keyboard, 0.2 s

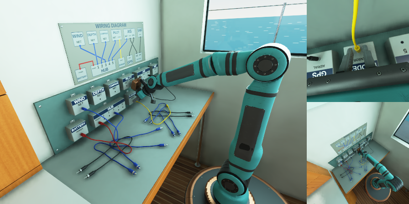R -138 464 989, -64 67 38, -51 0 -86, 24. Camera 531, -2 44 90, 100 4 0

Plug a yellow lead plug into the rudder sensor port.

-
